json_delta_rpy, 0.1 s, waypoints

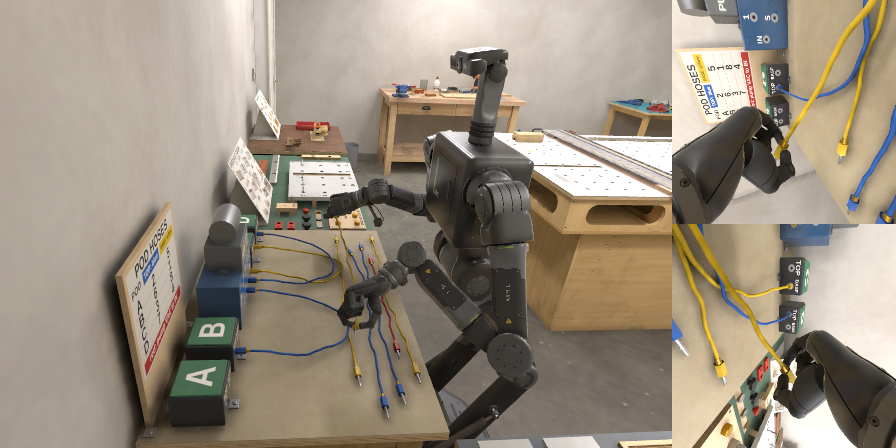R 330 -364 115, 23 -73 -64, 95 31 -2, 2, tips 18 35 105, 20 58 108, 7 46 62, -10 43 55, -22 42 50. L 333 284 116, 24 73 -64, -94 33 2, 3, tips 18 -35 106, 18 -59 107, 6 -46 61, -10 -44 54, -22 -43 50. Base. Camera 483 1093 784, -10 -90 -43, -99 9 5

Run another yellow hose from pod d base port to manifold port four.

{"right": {"position": {"x": 49.3, "y": -13.3, "z": 26.5}, "rotation": {"roll": 3.5, "pitch": 1.1, "yaw": 16.0}, "grip": 0.00, "thumb": {"thumb_x": 3.2, "thumb_y": 20.1, "thumb_z": -12.0}, "index": {"index_x": 2.8, "index_y": -20.1, "index_z": -14.0}, "middle": {"middle_x": 0.0, "middle_y": -0.7, "middle_z": 0.7}, "ring": {"ring_x": -0.4, "ring_y": -0.5, "ring_z": 0.5}, "little": {"little_x": 0.0, "little_y": 0.1, "little_z": -0.5}}, "left": {"position": {"x": 53.8, "y": -64.5, "z": 26.5}, "rotation": {"roll": -2.2, "pitch": 1.7, "yaw": -16.0}, "grip": 0.00, "thumb": {"thumb_x": 0.9, "thumb_y": -19.0, "thumb_z": -11.1}, "index": {"index_x": 4.1, "index_y": 18.1, "index_z": -13.0}, "middle": {"middle_x": 0.0, "middle_y": 0.2, "middle_z": 1.2}, "ring": {"ring_x": 0.0, "ring_y": 0.0, "ring_z": 1.0}, "little": {"little_x": 0.9, "little_y": 0.7, "little_z": 0.3}}, "base": {"forward": 0.1, "left": 0.1, "turn_left": 0.0}}
